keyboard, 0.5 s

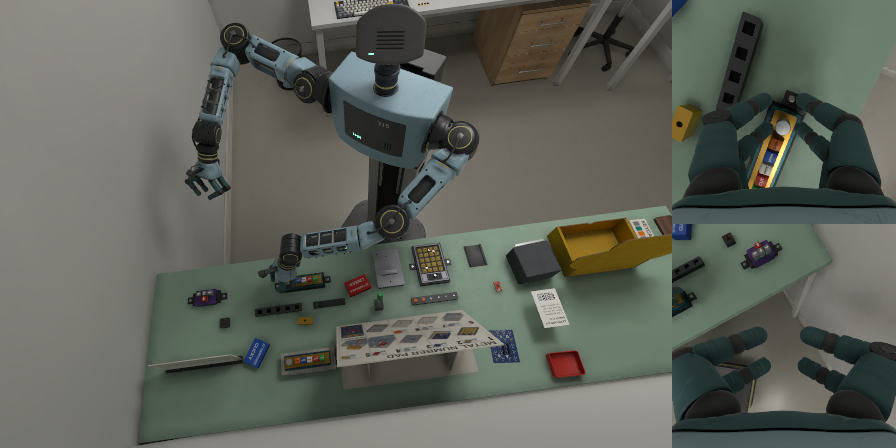R -491 1014 627, -22 82 -53, -93 -1 38, 28, tips 19 -22 109, 19 22 109, -19 22 109, -19 -22 109. L -262 1180 383, -32 93 -16, -45 0 89, 24, tips 19 20 132, 19 -20 131, -19 -20 131, -19 21 131. Base. Camera 2055, -6 89 45, 100 6 0

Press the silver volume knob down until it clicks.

L> r6 s1
